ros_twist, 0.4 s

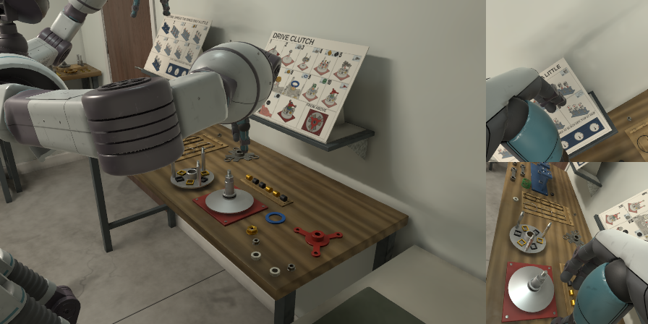R 557 -351 277, 0 0 -100, 49 87 0, 54, tips 22 20 153, 34 95 155, 9 95 154. L 693 431 540, 0 0 -100, -100 0 0, 119, tips 21 14 152, 30 -130 154, 6 -130 154. Base. Camera -74 -1183 702, 55 72 -42, 80 -61 0

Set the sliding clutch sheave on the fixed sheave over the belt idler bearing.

right_twist: {linear: {x: 0.000, y: 0.000, z: 0.000}, angular: {x: 0.00, y: 0.00, z: 0.00}}
right_gripper: {position: 0.055}
right_thumb: {thumb_x: 0.000, thumb_y: 0.000, thumb_z: 0.000}
right_index: {index_x: 0.000, index_y: 0.000, index_z: 0.000}
right_middle: {middle_x: 0.000, middle_y: 0.000, middle_z: 0.000}
left_twist: {linear: {x: 0.000, y: 0.000, z: 0.000}, angular: {x: 0.00, y: 0.00, z: 0.00}}
left_gripper: {position: 0.119}
left_thumb: {thumb_x: 0.000, thumb_y: 0.000, thumb_z: 0.000}
left_index: {index_x: 0.000, index_y: 0.000, index_z: 0.000}
left_middle: {middle_x: 0.000, middle_y: 0.000, middle_z: 0.000}
cmd_vel: {linear: {x: 0.002, y: 0.003}, angular: {z: -0.024}}
